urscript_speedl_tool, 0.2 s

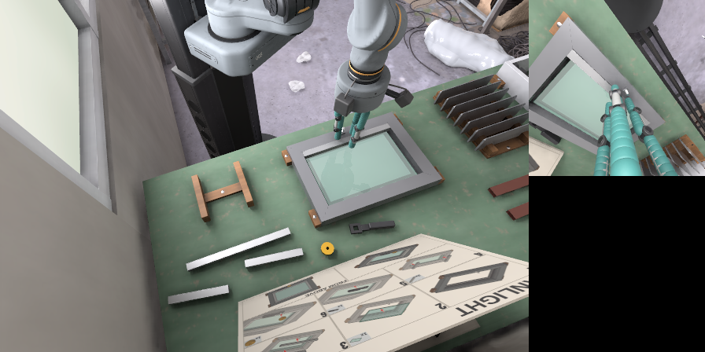R 158 613 463, 0 100 0, -32 0 95, 32. Base. Camera 661, -7 86 50, 100 9 0

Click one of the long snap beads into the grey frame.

speedl(in_tool([0.000, -0.050, 0.015, 0.00, 0.00, 0.00]), a=5)
rq_move(191)
set_base([0.000, 0.000, 0.00])
